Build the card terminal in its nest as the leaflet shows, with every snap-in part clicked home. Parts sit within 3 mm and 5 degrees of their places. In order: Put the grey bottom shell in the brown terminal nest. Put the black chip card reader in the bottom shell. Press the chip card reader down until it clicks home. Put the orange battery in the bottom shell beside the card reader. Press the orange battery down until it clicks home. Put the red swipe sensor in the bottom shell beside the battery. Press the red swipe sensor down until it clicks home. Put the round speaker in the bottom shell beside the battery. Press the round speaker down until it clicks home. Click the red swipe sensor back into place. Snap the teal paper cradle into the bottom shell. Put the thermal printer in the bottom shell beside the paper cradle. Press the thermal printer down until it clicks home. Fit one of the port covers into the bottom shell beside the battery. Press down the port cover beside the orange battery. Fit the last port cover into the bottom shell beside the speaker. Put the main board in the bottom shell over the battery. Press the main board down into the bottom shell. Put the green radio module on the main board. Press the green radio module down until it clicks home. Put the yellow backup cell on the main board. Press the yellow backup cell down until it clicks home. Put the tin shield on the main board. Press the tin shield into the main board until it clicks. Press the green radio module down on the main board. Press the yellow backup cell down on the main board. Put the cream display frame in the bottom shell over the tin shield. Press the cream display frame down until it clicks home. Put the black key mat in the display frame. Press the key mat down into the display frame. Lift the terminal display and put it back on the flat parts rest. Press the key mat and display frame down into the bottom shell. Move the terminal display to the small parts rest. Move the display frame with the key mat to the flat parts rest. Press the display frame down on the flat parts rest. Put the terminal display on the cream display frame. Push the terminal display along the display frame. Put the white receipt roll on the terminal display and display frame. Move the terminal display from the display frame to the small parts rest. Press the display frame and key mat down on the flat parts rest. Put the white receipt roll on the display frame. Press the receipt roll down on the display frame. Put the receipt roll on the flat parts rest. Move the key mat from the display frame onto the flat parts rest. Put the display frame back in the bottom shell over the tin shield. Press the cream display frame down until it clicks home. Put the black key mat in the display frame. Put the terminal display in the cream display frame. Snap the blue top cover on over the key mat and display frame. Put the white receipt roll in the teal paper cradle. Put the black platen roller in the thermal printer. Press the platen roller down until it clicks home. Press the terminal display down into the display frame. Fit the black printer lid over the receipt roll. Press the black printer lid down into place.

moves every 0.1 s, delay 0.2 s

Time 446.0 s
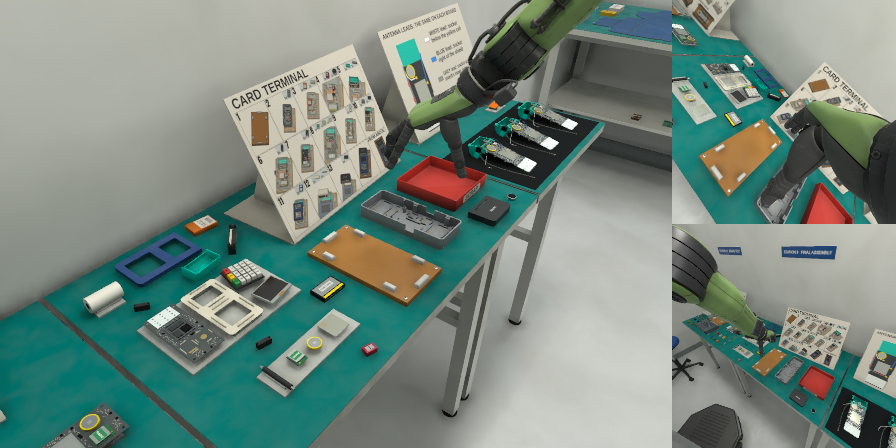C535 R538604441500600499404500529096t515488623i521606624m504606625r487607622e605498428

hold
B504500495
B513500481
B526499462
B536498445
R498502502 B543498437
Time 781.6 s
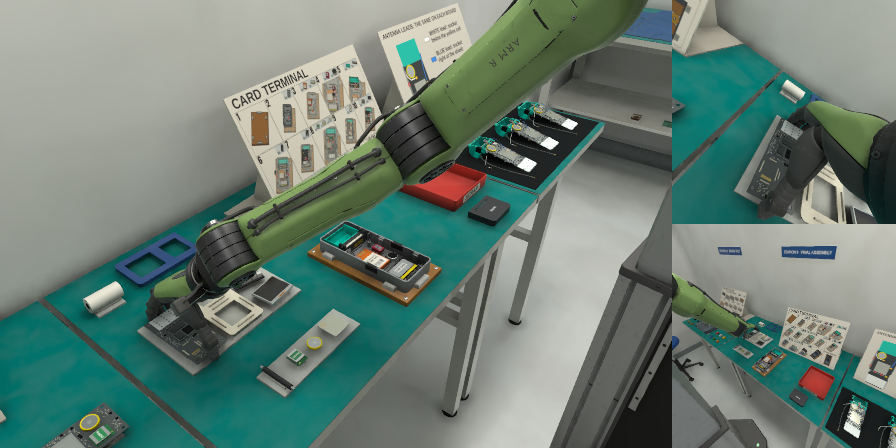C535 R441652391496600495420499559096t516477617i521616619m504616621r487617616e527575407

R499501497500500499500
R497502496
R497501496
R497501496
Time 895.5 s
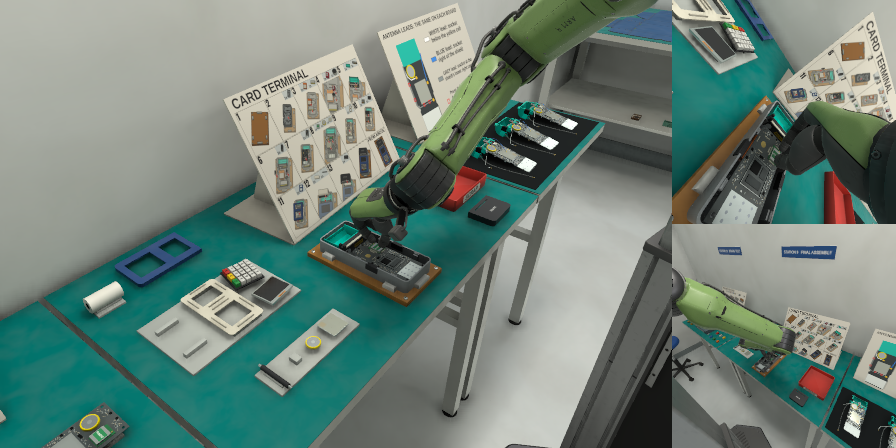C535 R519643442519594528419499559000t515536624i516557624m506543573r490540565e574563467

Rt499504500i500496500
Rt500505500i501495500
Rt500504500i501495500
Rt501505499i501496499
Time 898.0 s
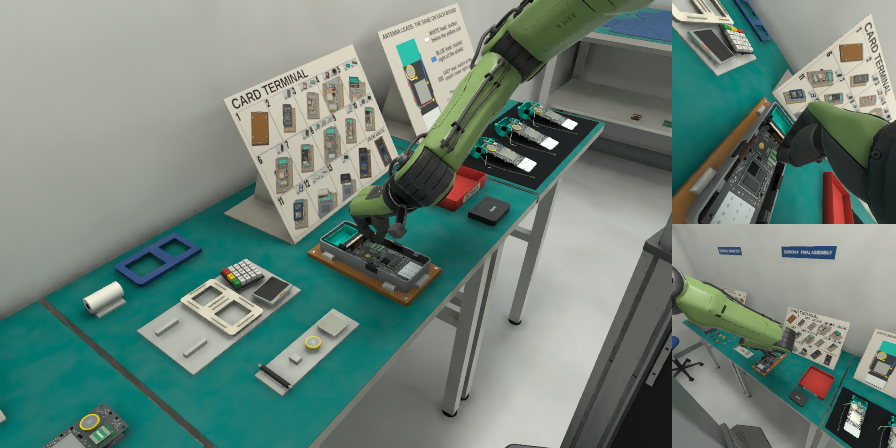C535 R519641442519594528419499559000t514543624i517553626m506545563r490543555e574561466

hold
hold
hold
Ri502488496
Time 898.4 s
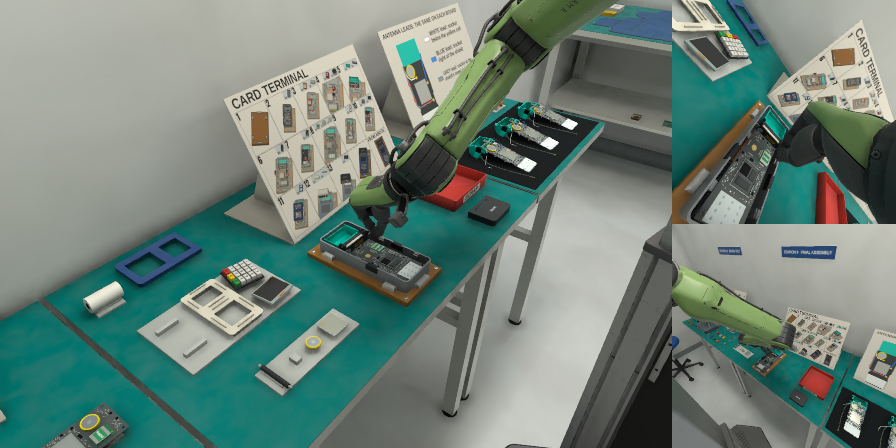C535 R519638442519594528419499559000t514543624i517553626m506545563r490543555e574558466

Rt502510497i501492497m500500501
Rt501495501i500506501m500497513r500500501
Rt500476503i501530503m499509543r500499504
Rt498456501i503544500m499537557r500499505
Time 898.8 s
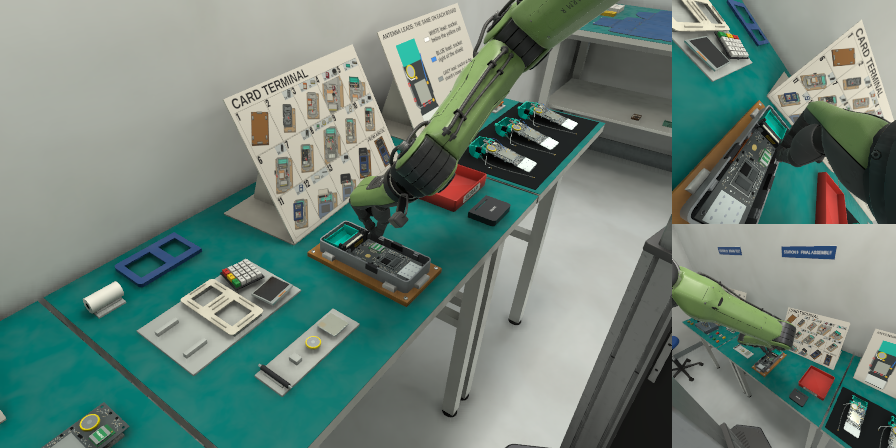C535 R519638442519594528419499559000t514543625i517553626m506545563r490543555e574558466

Rt501460499i506540497m501561544r500499505
Rt501469496i506523496m501545518r500499506
Rt501483496i504511497m501522502r500499505
Rm500511499r500499504
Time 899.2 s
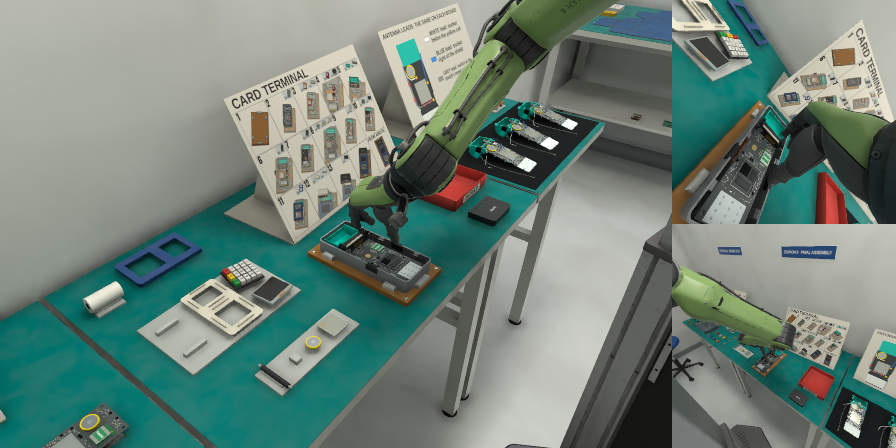C535 R519638442519594528419499559066t514505627i520595627m505578623r490542561e574558466

hold
hold
hold
R496500492499498500500t500506501i500497500m500495500
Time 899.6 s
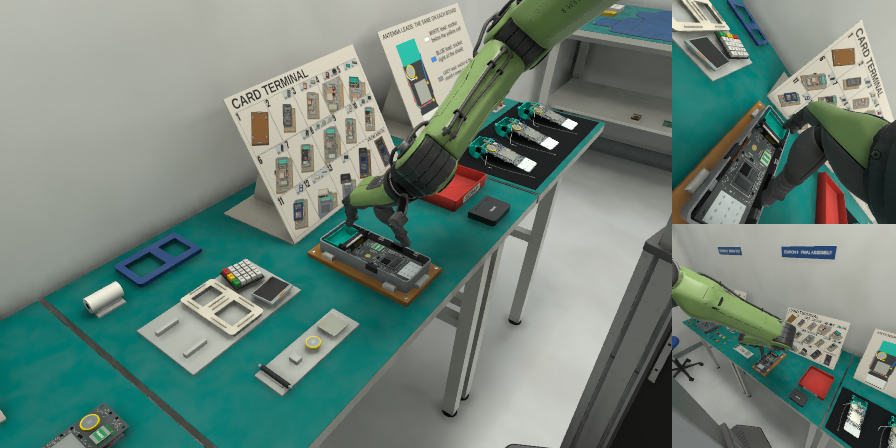C535 R519638442519594528419499559096t515488623i524603625m506605625r490540566e574558466

R492500483497497500500t500510501i500493500m500490500
R487499473494495501500t500509501i500492499m500488500
R483499466493493501500t500510500i500494498
R481497463492491501500t500511500i500491499m500489500
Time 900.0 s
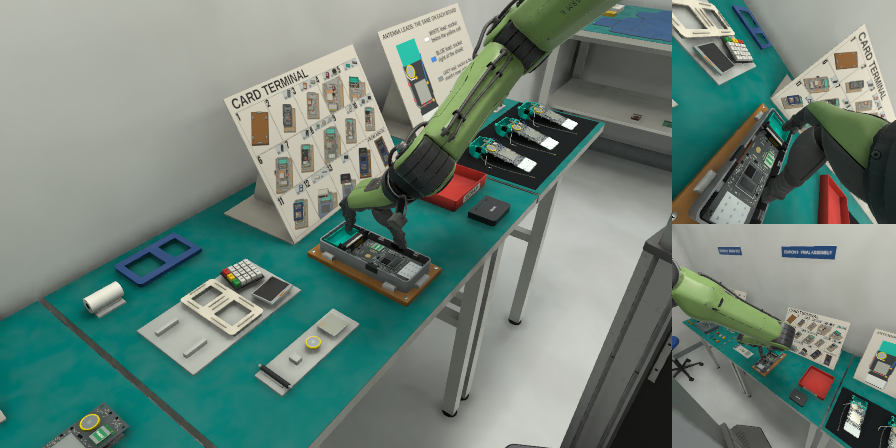C535 R517638438518595526418500557090t515494624i523598627m506600625r490540566e573559465

R481495462492491502500t500506500i500499500m500497500r500500499
R481494462492491502500t500504500i500496500m500498500r499500500
R481493462493492502500t500509500i500490500m500492500r499500500
R481491463493492503500t500512500i500487500m500488500r500500501
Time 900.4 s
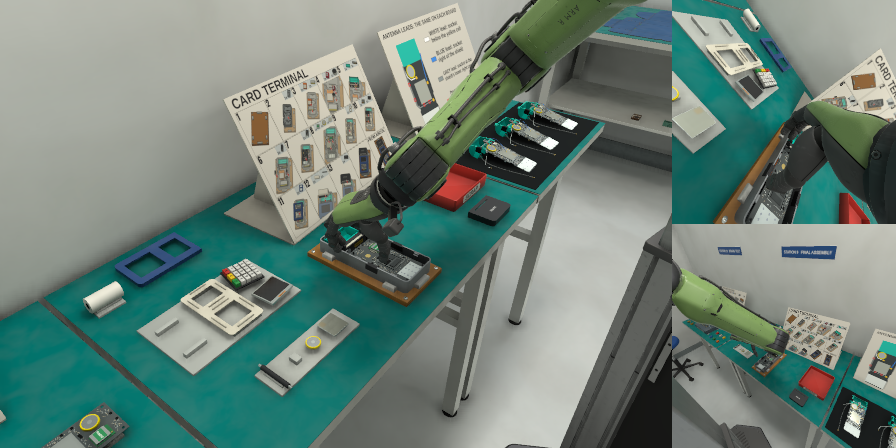C535 R510636423514597518412504547067t515506624i523588625m506588625r490540566e572565459

R481489463493491504500t500512500i500487500m500488500r501500500
R481487464494491504500t500509500i500495500m500490500
R481486465494491504500t500502500i500495500m500495500
R482485465494491505500t500502500m500497500
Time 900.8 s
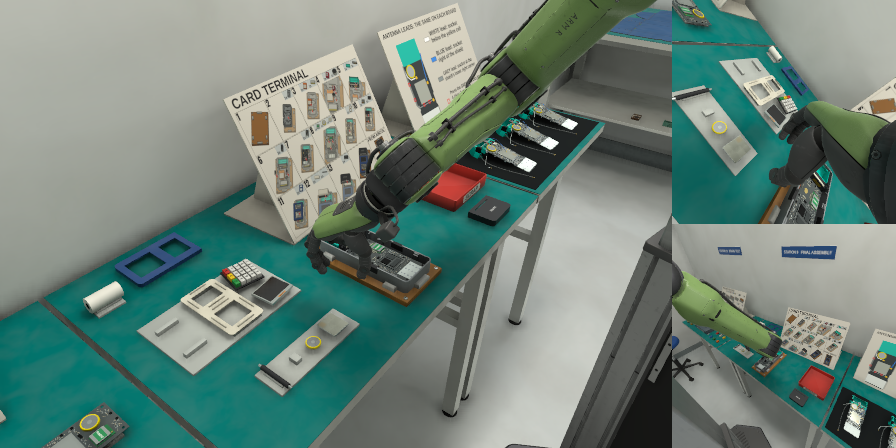C535 R503633407509599509407505535045t515517624i523576625m506578625r490540566e570571452

R483484466494491505500i500499500
R487485472496493504500t500506499i500497499m500496499r500500498
R491489480497495503500t500501500i500499500m500499500r499500500
R496494489t500504500i500497500m500498500r500500499
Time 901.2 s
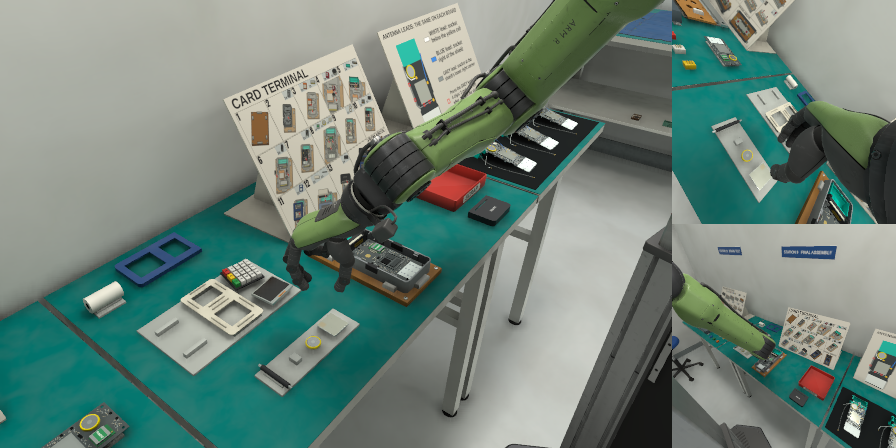C535 R495626393502600502403502522036t515521624i523571625m506572625r490540566e567576445

Rt500498501i500501501m500501501r500500501
R500500500
Rt500498500
hold
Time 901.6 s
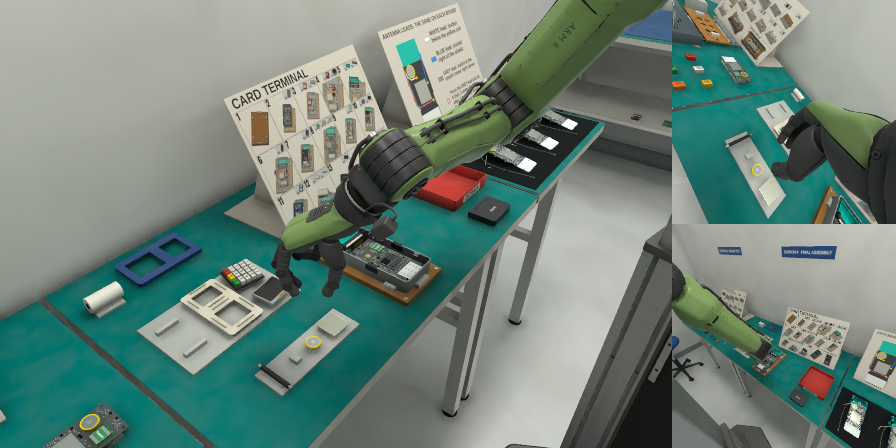C535 R493623387500600499402500518032t515523624i523570625m506570625r490540565e566577442

hold
hold
R501501500
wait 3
R500502500e500503500
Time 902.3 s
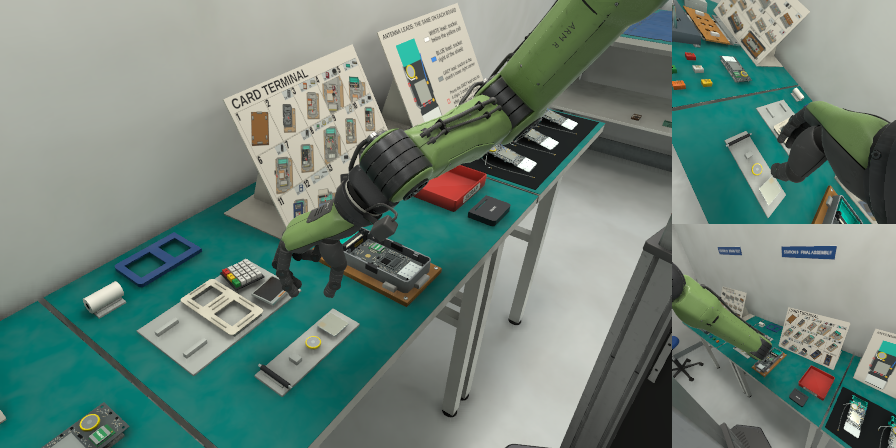C535 R493623387500600499402500518033t515522624i523571626m506571626r490540566e566577442

R500508500e500509500
R500516500e500517500
R500523499e501522500
R500528499e501524499
R500529499e502525499
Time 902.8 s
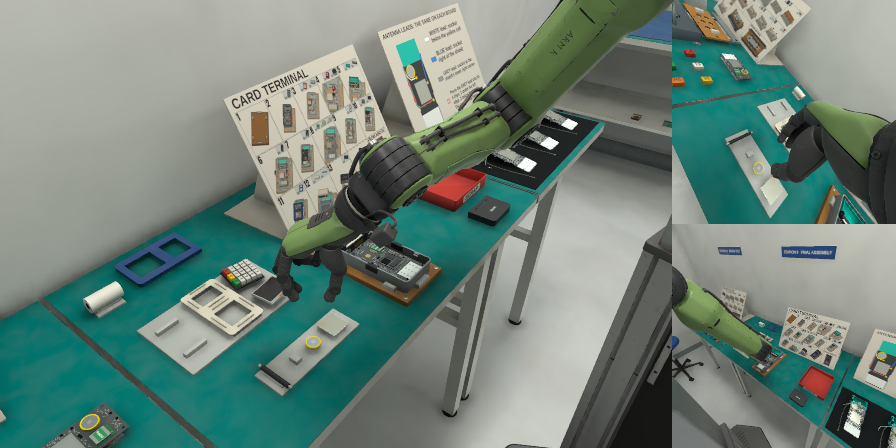C535 R493627387500600499402500518033t515522624i523571626m506571626r490540566e566581442

R500526499e501524500
R501523499e501523500
R501520499e500522501
R500514500e499518501
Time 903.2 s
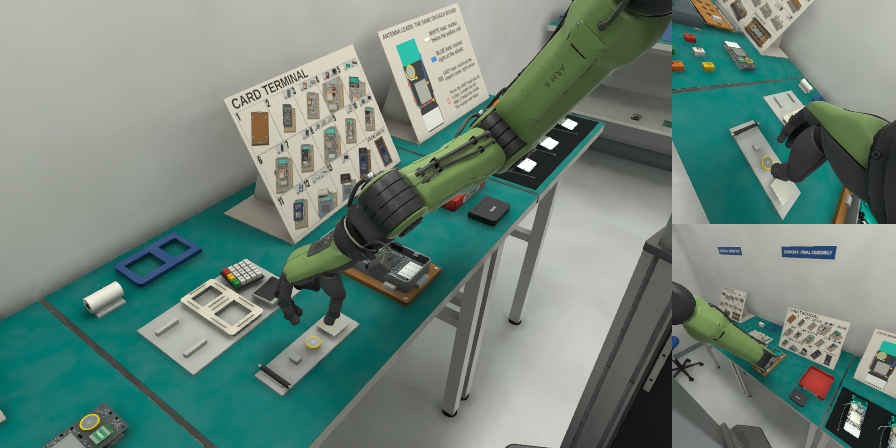C535 R493638387500600498402501518033t515522624i523571626m506571626r490540566e566591441

hold
hold
hold
hold
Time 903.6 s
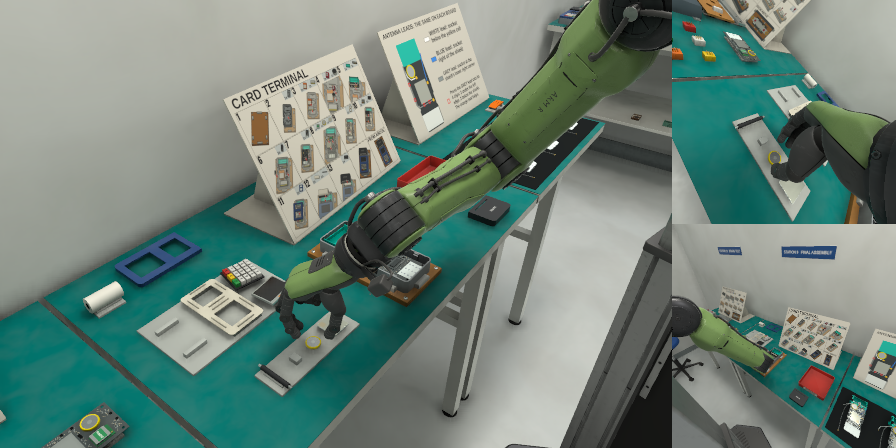C535 R493644387500600499402500518033t515522624i523571626m506571626r490540566e566598442

hold
R500502500
R500506500e500505500
R501510500e500511500
